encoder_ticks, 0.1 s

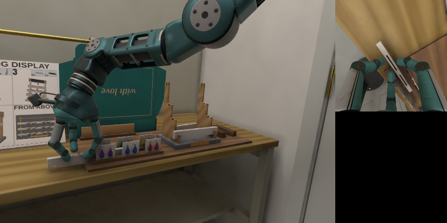R joints -40 35 47 36 -75 83, 445 370 45, 17 2 -99, 59 -80 9, 32, tips 0 -24 152, 21 12 152, -21 12 152. Torso joints 772. Base. Camera -99 390 254, 89 -42 -19, -42 -90 6
1591,2448,2586,2455,1193,2994,32,0,-24,152,21,12,152,-21,12,152,772,0,0,2048

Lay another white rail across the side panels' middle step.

1592,2461,2526,2464,1229,2961,21,0,-21,151,17,9,151,-17,10,151,772,0,0,2048
